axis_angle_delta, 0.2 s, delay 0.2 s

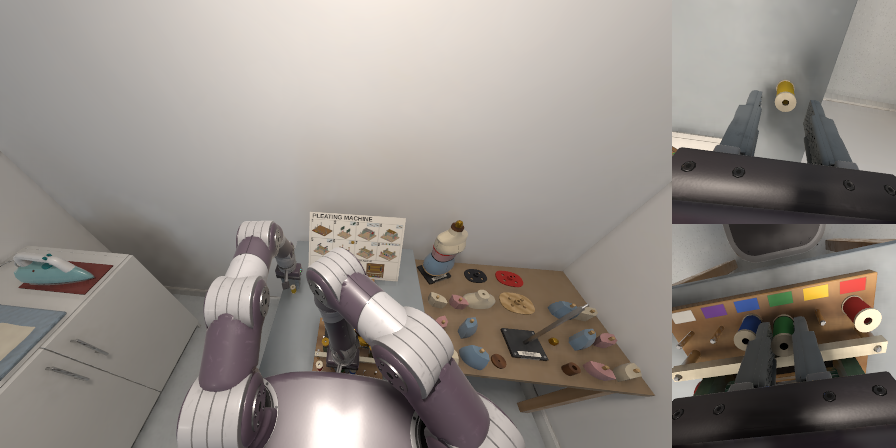R 234 10 64, 0 0 -100, 0 100 0, 21. L 517 245 68, -1 0 -100, 0 100 0, 43. Base. Camera 25 10 916, 72 7 -69, 10 -100 0

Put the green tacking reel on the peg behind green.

right position: 0.0 -0.1 -1.0; gripper: 1.0
